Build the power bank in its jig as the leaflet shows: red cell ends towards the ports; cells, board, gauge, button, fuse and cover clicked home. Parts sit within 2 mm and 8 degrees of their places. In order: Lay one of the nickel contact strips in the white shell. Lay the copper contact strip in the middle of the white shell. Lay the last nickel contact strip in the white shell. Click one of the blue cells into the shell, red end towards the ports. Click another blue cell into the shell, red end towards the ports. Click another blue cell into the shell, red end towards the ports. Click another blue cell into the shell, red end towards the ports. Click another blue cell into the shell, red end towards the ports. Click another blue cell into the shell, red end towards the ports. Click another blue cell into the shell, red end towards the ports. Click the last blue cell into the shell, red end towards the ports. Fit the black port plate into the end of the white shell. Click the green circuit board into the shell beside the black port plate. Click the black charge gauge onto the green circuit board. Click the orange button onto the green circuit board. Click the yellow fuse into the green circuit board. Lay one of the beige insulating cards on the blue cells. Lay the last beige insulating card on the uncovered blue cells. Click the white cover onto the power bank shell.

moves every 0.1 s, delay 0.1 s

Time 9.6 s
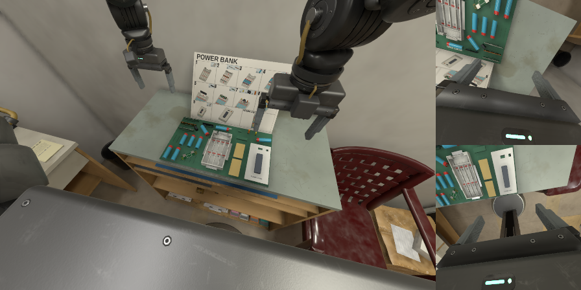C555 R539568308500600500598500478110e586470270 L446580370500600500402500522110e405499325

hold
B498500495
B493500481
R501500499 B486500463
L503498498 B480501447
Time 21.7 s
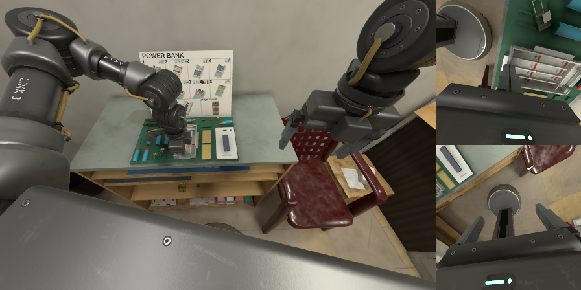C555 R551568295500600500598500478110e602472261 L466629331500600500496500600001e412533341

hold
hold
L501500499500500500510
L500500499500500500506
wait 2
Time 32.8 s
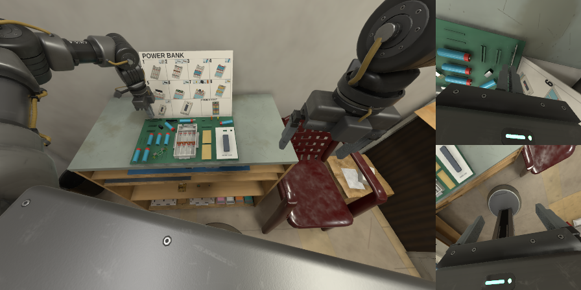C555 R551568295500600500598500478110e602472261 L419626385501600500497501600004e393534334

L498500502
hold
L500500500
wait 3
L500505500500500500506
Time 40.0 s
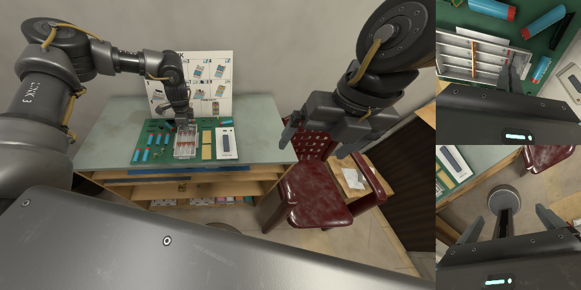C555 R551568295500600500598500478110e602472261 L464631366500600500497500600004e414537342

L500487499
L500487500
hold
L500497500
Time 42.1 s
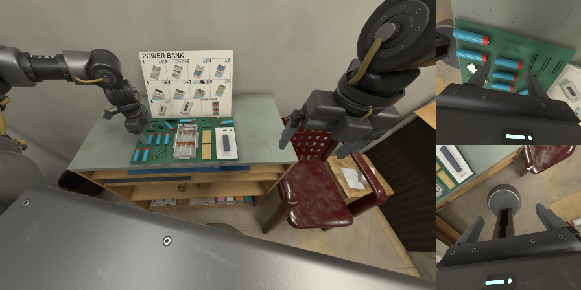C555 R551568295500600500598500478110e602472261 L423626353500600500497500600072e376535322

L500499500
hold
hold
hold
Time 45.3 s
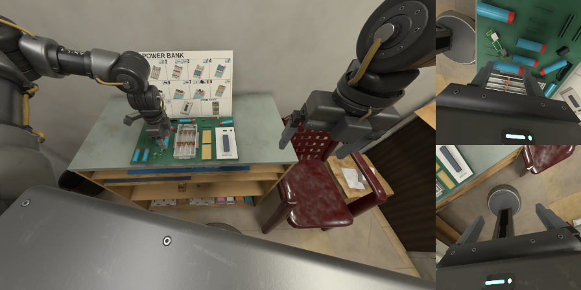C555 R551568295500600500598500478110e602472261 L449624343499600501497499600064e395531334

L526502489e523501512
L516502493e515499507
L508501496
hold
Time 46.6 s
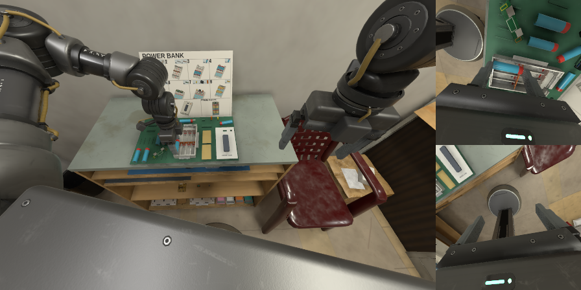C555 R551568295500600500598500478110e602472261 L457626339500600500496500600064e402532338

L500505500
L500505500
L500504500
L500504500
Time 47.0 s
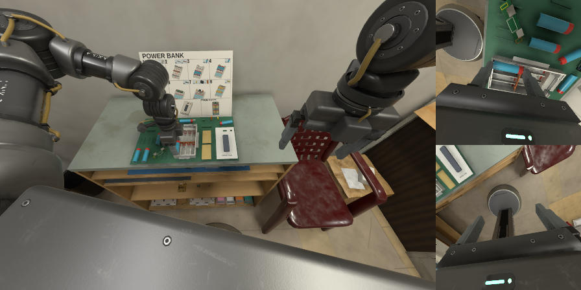C555 R551568295500600500598500478110e602472261 L457628339500600500496500600064e402533338

L500505500
L500505500
L500504500
hold
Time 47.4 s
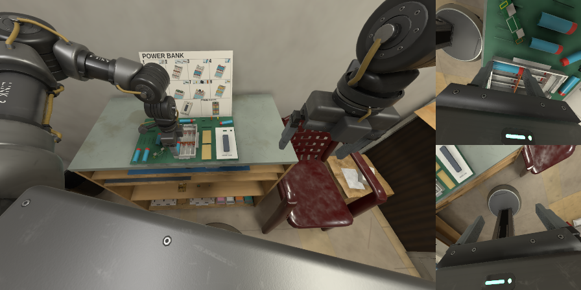C555 R551568295500600500598500478110e602472261 L457629339500600500496500600064e403534338

hold
hold
L500499500500500500510
L500500500500500500507
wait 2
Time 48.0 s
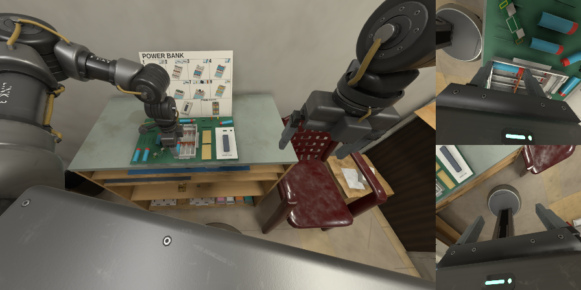C555 R551568295500600500598500478110e602472261 L457630339500600500496500600071e403535338

L500499500
L500498500
L501498495
L503499487
L503501484
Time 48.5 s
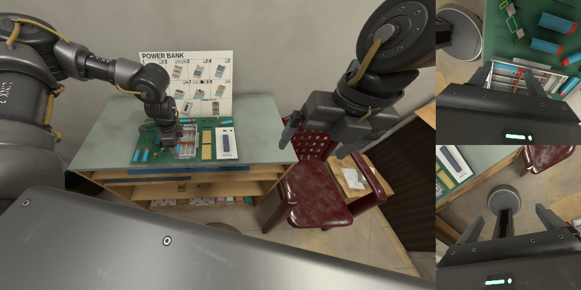C555 R551568295500600500598500478110e602472261 L457629338500600500496500600071e403534338

L502505490
L501508496
L500510500
L500508500
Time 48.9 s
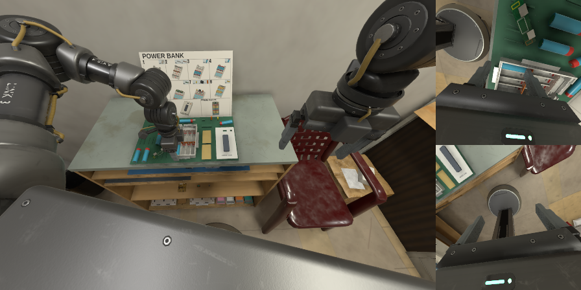C555 R551568295500600500598500478110e602472261 L458631335500600501496499600071e404536339

hold
hold
hold
L500500500
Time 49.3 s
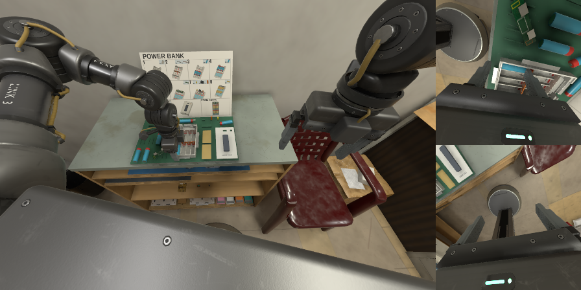C554 R551568295500600500598500478110e602472262 L458631335500600502496497600071e404536340

L498492500
L493485499
L485481498
L475482497e471486484
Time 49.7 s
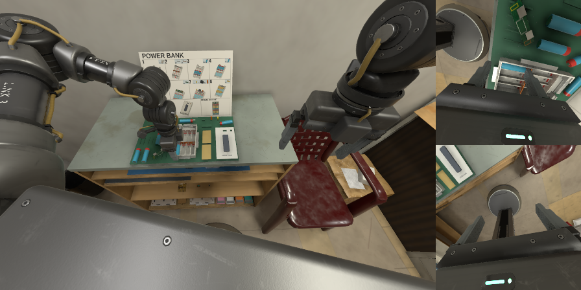C555 R551568295500600500598500478110e602472261 L456627335500600501496499600071e400533337

L464486497e461489478
L454495497
L447503496
L449507496500501500500
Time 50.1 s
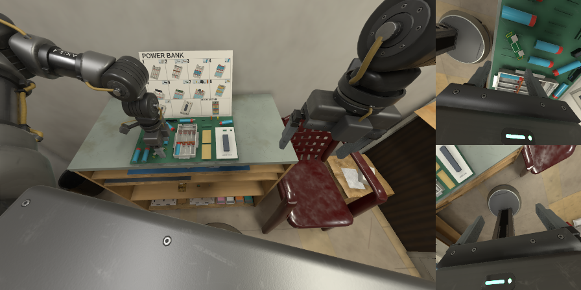C555 R551568295500600500598500478110e602472261 L442623334500600500496500600071e383532327

L456507496
L467506497
L477504498
L488502500
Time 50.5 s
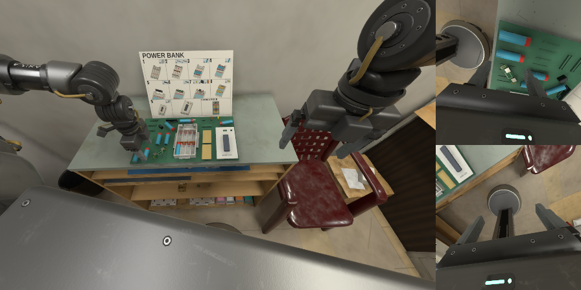C555 R551568295500600500598500478110e602472261 L426626333501600500497500600071e371536317

L495501500
hold
hold
hold
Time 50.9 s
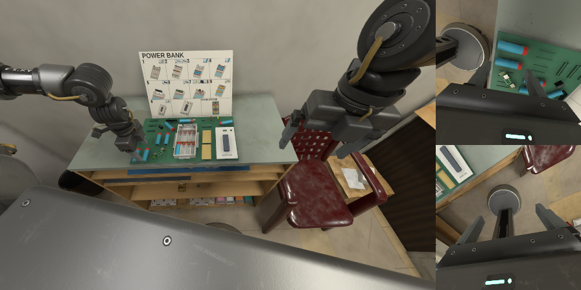C555 R551568295500600500598500478110e602472261 L424626333500600500497500600071e369537316

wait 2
L500505501
L500511501
L500514500
L500513500e504503504
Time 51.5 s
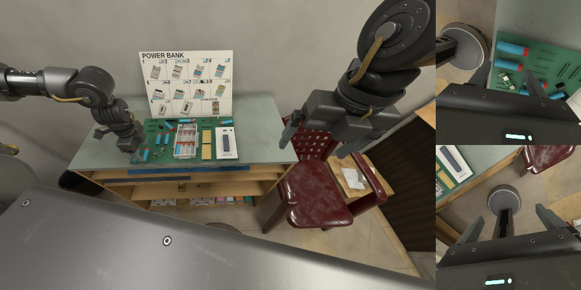C555 R551568295500600500598500478110e602472261 L424629333500600500497500600071e370538317

L500509500e501501502
hold
hold
hold
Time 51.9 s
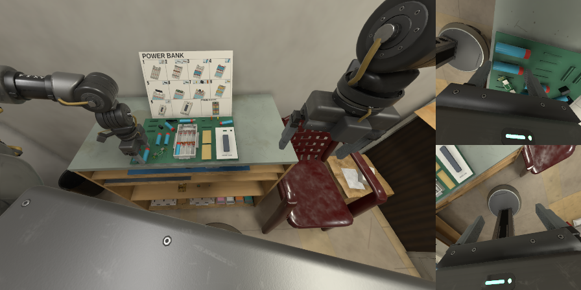C555 R551568295500600500598500478110e602472261 L424632333500600500497500600071e370539317

L500499500500500500484
hold
hold
hold
L501499500
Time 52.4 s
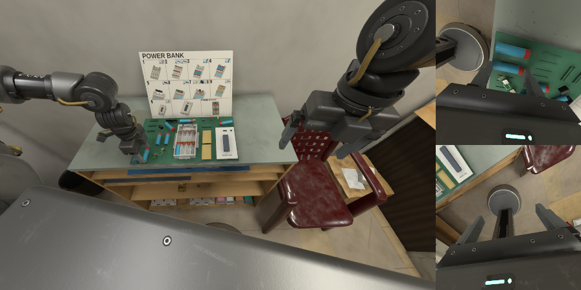C555 R551568295500600500598500478110e602472261 L424632333500600500497500600064e370539317

L502494500
L505488501
L513485502
L521485503
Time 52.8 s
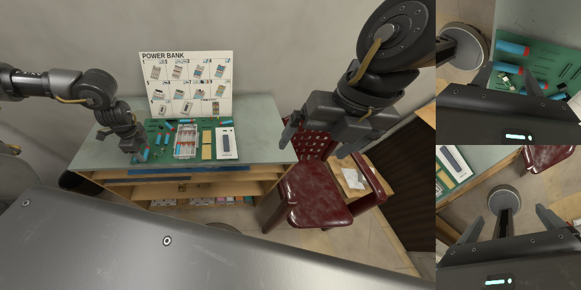C555 R551568295500600500598500478110e602472261 L425629333500600500497500600064e371538317

L532486506
L542488508
L552493510e550488534
L557500510e554490534
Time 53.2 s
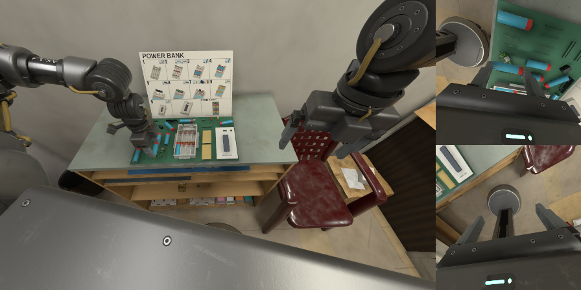C555 R551568295500600500598500478110e602472261 L441624336500600500497500600064e386532329

L553503509
L546504507
L534502505
L524501504
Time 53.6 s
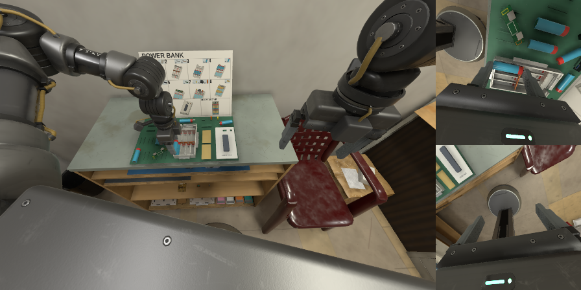C555 R551568295500600500598500478110e601472261 L458625339500600500497500600064e400531337

L513501502
hold
hold
hold
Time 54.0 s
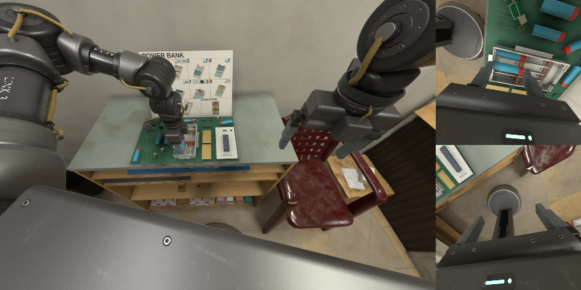C555 R551568295500600500598500478110e602472261 L463625339500600500497500600064e407531339

hold
L500499500
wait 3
L500500500
L500501500
L500503500
L500505500
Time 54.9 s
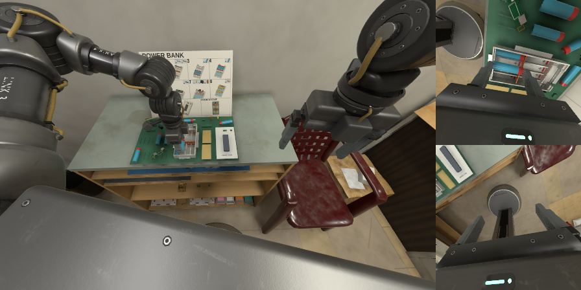C555 R551568295500600500598500478110e602472261 L463625340500600500497500600064e407531339

L500506500500499500500
L500506500
L500506500
L500506500
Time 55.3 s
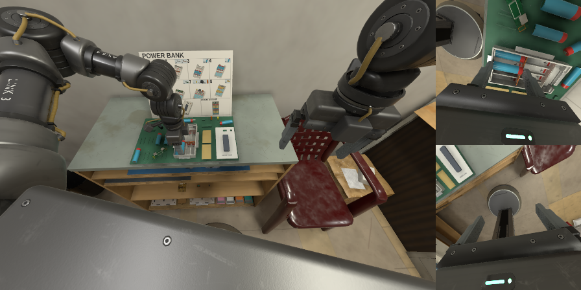C555 R551568295500600500598500478110e602472261 L463628340500600500496500600064e408533340

L500505500
hold
hold
hold
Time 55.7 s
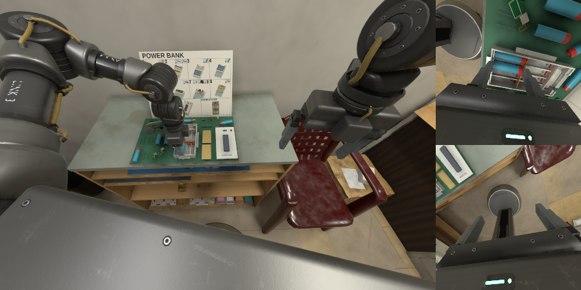C555 R551568295500600500598500478110e602472261 L463629340500600500496500600064e408534340

L500500500500500500510
L500500500500500500507
hold
hold
L500499499
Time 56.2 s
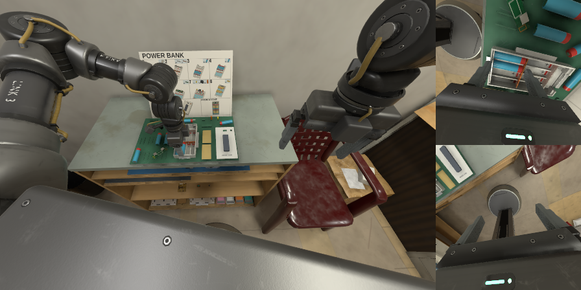C555 R551568295500600500598500478110e602472261 L463629340500600500496500600071e408534340

L500498499
L500498495
L500499487
L501501485
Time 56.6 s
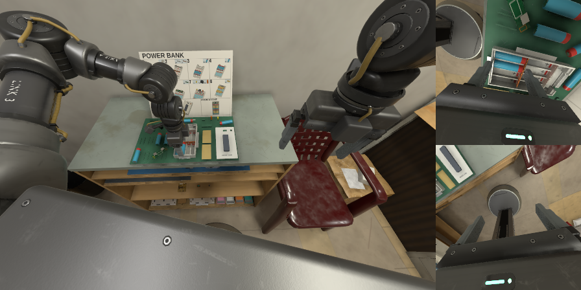C555 R551568295500600500598500478110e602472261 L463629338500600500496500600071e408534340

L501505490
L501508497
L500510499
L500508500
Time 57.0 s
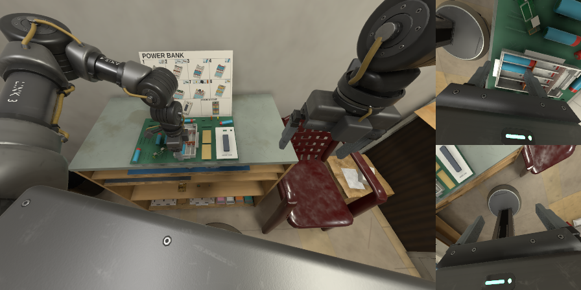C555 R551568295500600500598500478110e602472261 L463630335500600501496499600070e408536341

hold
hold
hold
L499505500
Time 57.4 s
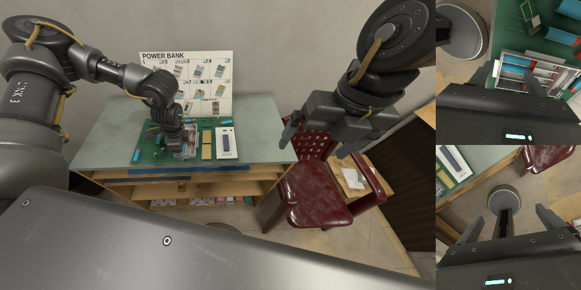C554 R551568295500600500598500478110e602472262 L463631336500600503496497600071e409536341

L499503500
L500499500
L498495500e498493498
L492491500
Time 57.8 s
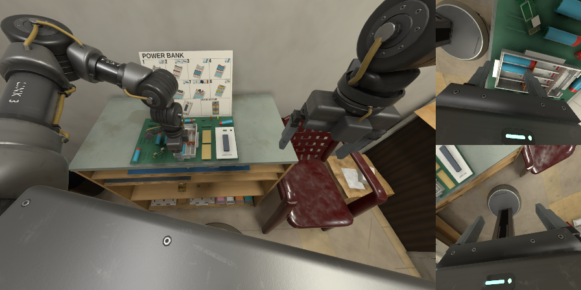C555 R551568295500600500598500478110e602472261 L463630335500600501496499600071e408535340

L484488498
L473489497
L462493497
L451497497
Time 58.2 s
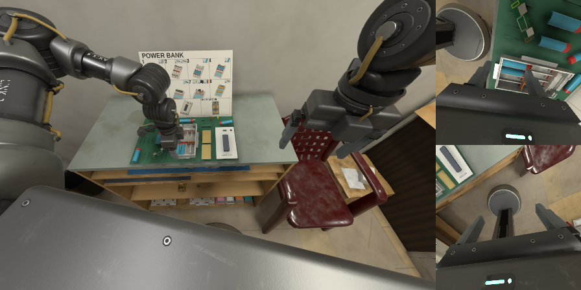C555 R551568295500600500598500478110e601472261 L455626335500600500496500600071e397532336

L443499497e443502467
L438500496
L439500496500501500500
L446500495
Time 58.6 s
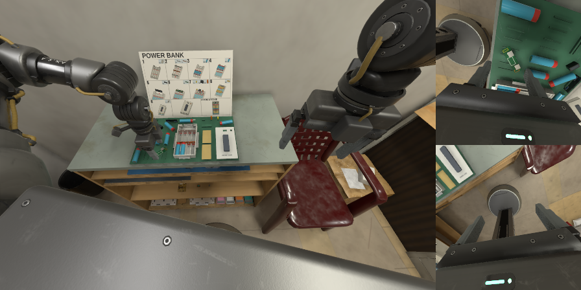C555 R551568295500600500598500478110e602472261 L433626333501600500496500600071e375535321

L455500497
L466500498
L476500499
L487500499
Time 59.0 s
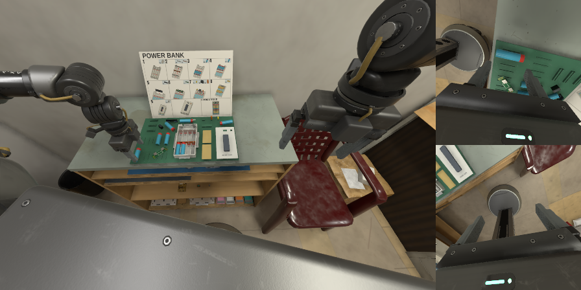C555 R551568295500600500598500478110e602472261 L417626333501600500497500600071e363538309

hold
L499500500
hold
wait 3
L500505500
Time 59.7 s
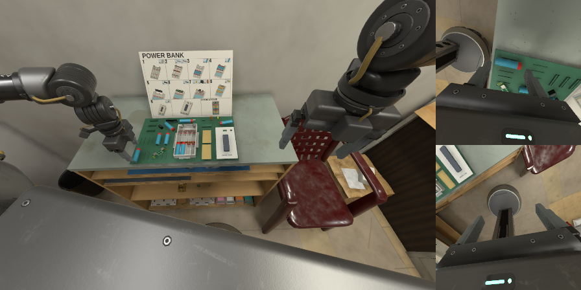C555 R551568295500600500598500478110e602472261 L414626332500600500497500600071e362539308

L500511500
L500514500
L500513501
L500509501e501500502
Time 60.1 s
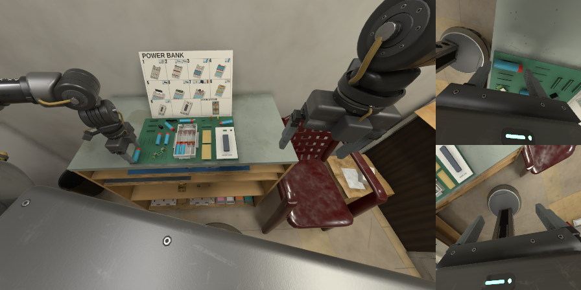C555 R551568295500600500598500478110e602472261 L414631332500600500497500600071e363541309

hold
hold
hold
hold
L500500499500500500484
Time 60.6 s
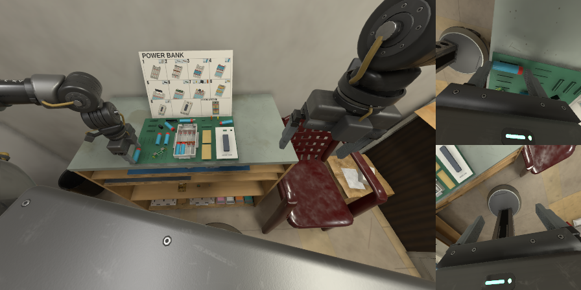C555 R551568295500600500598500478110e602472261 L414631333500600500497500600071e363540309

hold
hold
hold
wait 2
L501496500
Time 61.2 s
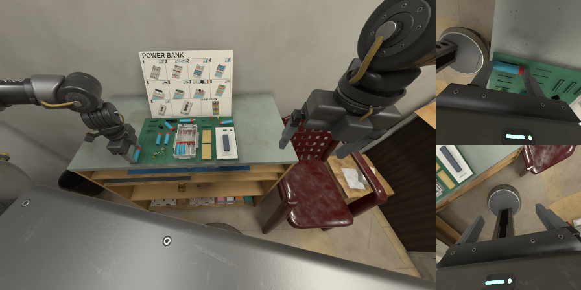C555 R551568295500600500598500478110e602472261 L414631332500600500497500600064e363540309

L501490501
L506486501
L512484502
L522484502
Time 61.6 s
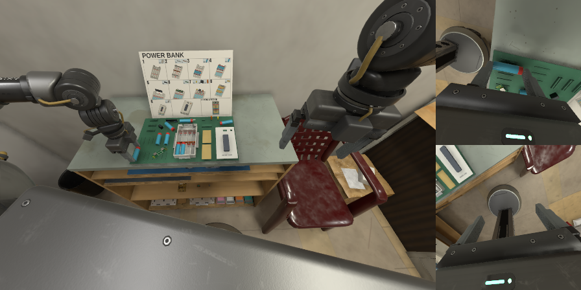C555 R551568295500600500598500478110e602472261 L415628333501600500497500600064e363539309

L530485504
L540489506
L547495507
L553500508e547489539
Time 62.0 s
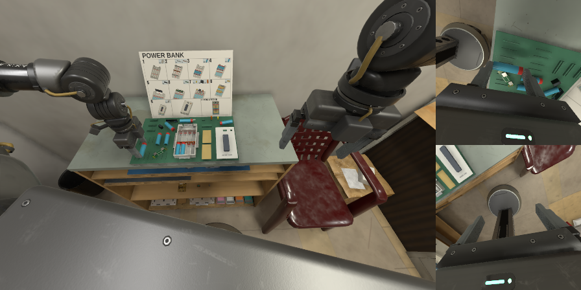C555 R551568295500600500598500478110e602472261 L426623334500600500497500600064e371534317

L554503507e551491537
L555503507e554494534
L554503507e553496529
L550502507e550498524
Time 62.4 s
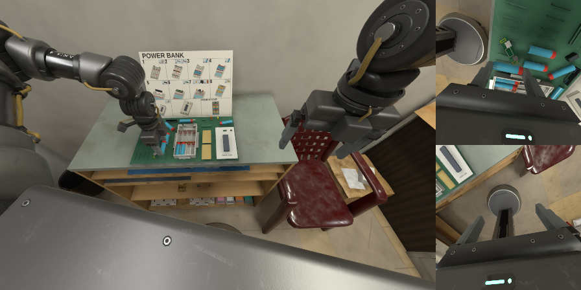C555 R551568295500600500598500478110e602472261 L449624337500600500497500600064e396531335

L544502506
L535501505
L526501503
L516501502
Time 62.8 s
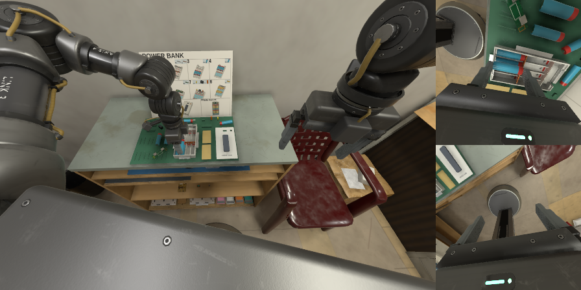C555 R551568295500600500598500478110e601472261 L465625339500600500497500600064e411531340

hold
hold
hold
hold
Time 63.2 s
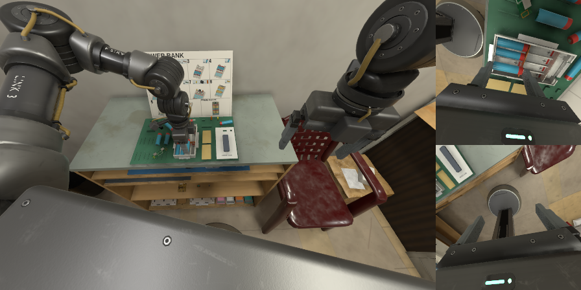C555 R551568295500600500598500478110e602472261 L468625340500600500497500600064e413531341

hold
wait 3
L499501500
L499502500
L499504500
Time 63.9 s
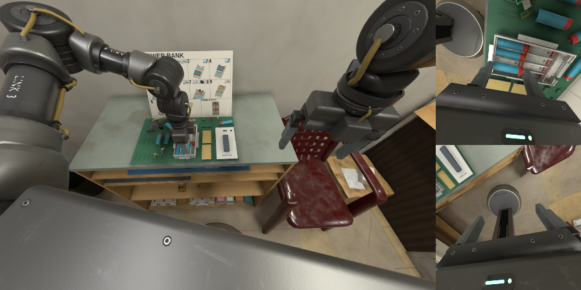C555 R551568295500600500598500478110e602472261 L468625340500600500497500600064e412531341

L500505499
L500505499
L500505500
L500504500
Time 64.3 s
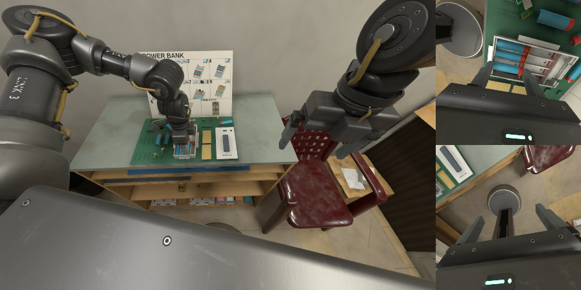C555 R551568295500600500598500478110e602472261 L468627340500600500497500600064e413533341

L500505500
L500505500
L500504500
hold
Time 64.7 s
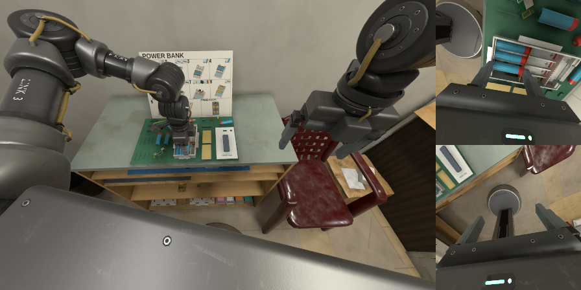C555 R551568295500600500598500478110e602472261 L468629340500600500497500600064e413534342

hold
hold
L500500500500500500510
L500500500500500500507
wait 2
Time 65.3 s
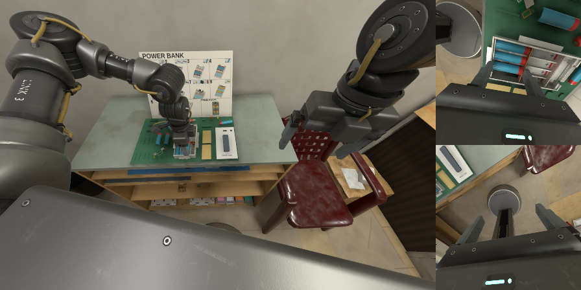C555 R551568295500600500598500478110e602472261 L468630340500600500497500600064e413535342

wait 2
L500499500
L500498500
L501498495
L501499487
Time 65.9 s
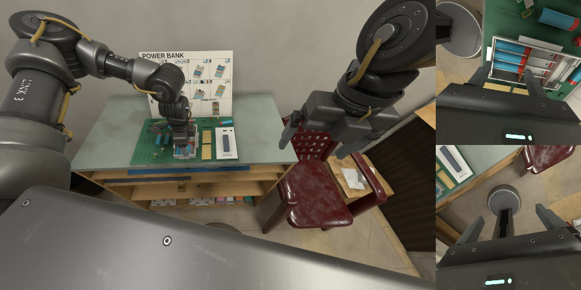C555 R551568295500600500598500478110e602472261 L468629340500600500497500600071e413534342

L501501484
L501505490
L501508497
L500510500
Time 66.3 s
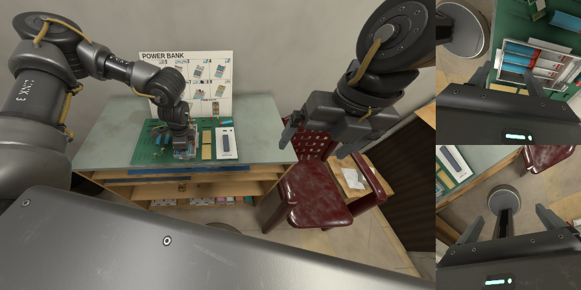C555 R551568295500600500598500478110e602472261 L468631335500600500497500600071e414536342

L500508500
hold
hold
hold
